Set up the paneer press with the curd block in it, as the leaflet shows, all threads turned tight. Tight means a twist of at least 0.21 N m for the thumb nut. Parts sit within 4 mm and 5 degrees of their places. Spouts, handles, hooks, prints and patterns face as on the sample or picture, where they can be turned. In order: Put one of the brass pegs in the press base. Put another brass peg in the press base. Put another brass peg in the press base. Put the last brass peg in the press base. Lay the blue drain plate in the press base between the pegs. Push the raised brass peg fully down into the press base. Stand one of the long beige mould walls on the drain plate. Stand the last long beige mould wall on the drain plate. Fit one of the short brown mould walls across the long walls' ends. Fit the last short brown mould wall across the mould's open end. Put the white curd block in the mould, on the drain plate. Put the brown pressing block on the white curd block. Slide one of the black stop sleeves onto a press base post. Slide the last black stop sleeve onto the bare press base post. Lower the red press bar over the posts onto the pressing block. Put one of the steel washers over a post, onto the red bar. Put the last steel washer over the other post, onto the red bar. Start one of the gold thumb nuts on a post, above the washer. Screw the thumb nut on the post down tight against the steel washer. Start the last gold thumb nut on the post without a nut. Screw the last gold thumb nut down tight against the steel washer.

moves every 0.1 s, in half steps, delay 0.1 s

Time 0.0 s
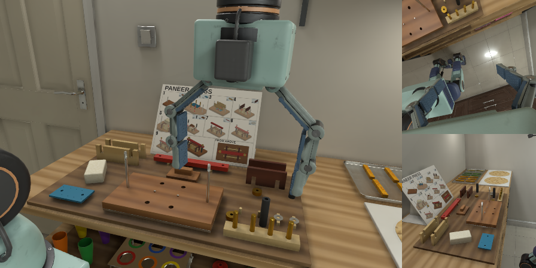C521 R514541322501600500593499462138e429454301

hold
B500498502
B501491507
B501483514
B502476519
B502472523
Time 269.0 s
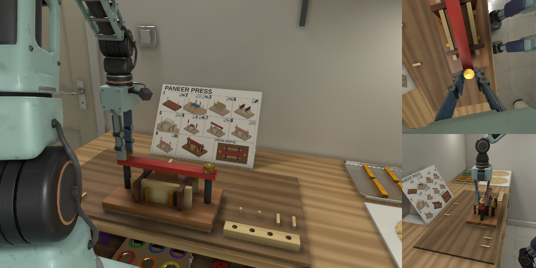C521 R451576417500600500478501402028e449458342

R500498500500502500513
hold
hold
hold
hold
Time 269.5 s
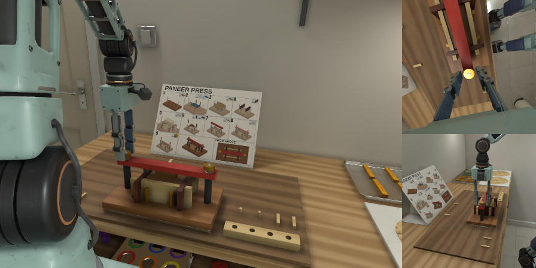C521 R451575417500600501477501403042e449458342

hold
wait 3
R500488500
R500472500500498500540
R501454498500496500540
R502442492500490500540
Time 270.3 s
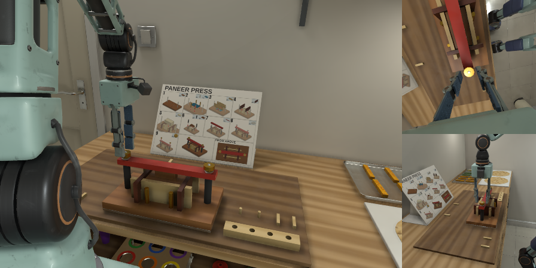C521 R451571417500600501477501403045e449457341

R503442481500476500540
R505450469500460500540
R509456462498450499540
R510458460498446499540
R510460460500444500534
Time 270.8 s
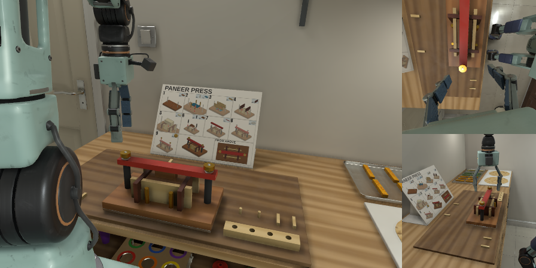C521 R453557409501600501510501401111e451454329

R508460459500446500500
R508462459498448499500
R508466463497452501500
R507474474497464501500
R504484484498478499500
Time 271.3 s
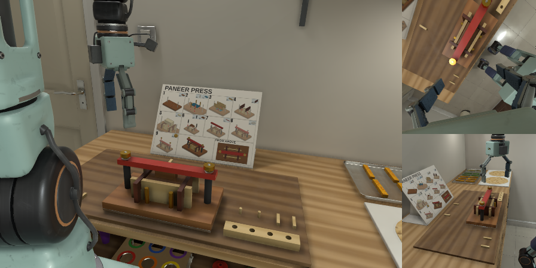C521 R455546399500600501556501417137e453453314

R501494494498490499500
hold
R502500501500500500500
hold
hold
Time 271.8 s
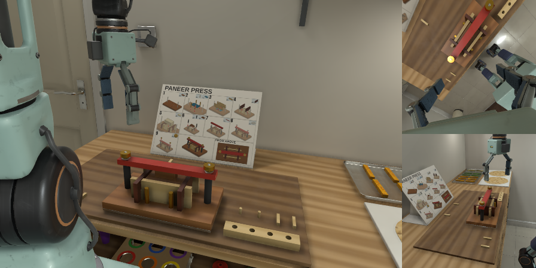C521 R456545397501600501562500421137e453453312

hold
hold
hold
hold
hold
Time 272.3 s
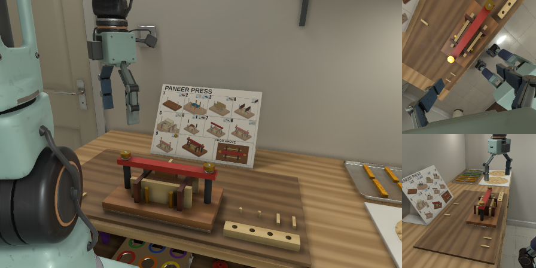C521 R456545397501600501562500421137e453453312

hold
hold
hold
hold
hold
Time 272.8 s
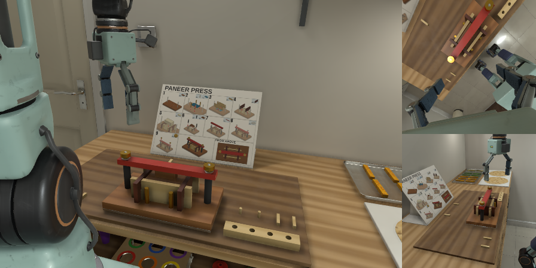C521 R456545397501600501562500421137e453453312

done
